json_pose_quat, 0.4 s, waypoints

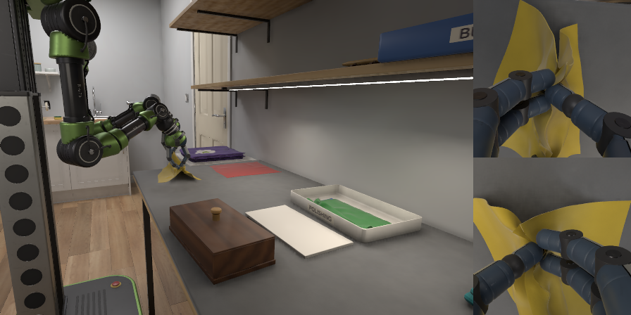R 422 -48 861, 2 0 -100, -100 6 -2, 0, tips 0 -16 143, 12 -4 143, -12 -4 145. L 442 108 903, 6 -1 -100, 100 -4 6, 0, tips 0 3 144, 12 -6 146, -12 -7 145. Base. Camera 118 -1254 1147, 43 88 -20, 90 -44 1
{"right": {"position": [0.422, -0.048, 0.861], "rotation": [0.008, -0.684, 0.729, -0.006], "gripper": 0.000, "thumb": [0.000, -0.016, 0.143], "index": [0.012, -0.004, 0.143], "middle": [-0.012, -0.004, 0.145]}, "left": {"position": [0.442, 0.108, 0.903], "rotation": [0.022, 0.721, 0.692, 0.019], "gripper": 0.000, "thumb": [0.000, 0.003, 0.144], "index": [0.012, -0.006, 0.146], "middle": [-0.012, -0.007, 0.145]}, "base": [0.000, 0.000, 0.000]}

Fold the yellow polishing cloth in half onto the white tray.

{"right": {"position": [0.421, -0.057, 0.885], "rotation": [0.011, -0.691, 0.723, -0.014], "thumb": [0.000, 0.001, 0.135], "index": [0.012, -0.015, 0.137], "middle": [-0.012, -0.018, 0.136]}, "left": {"position": [0.443, 0.107, 0.917], "rotation": [0.032, 0.720, 0.692, 0.029], "thumb": [0.000, -0.019, 0.131], "index": [0.012, 0.013, 0.137], "middle": [-0.012, 0.009, 0.137]}}
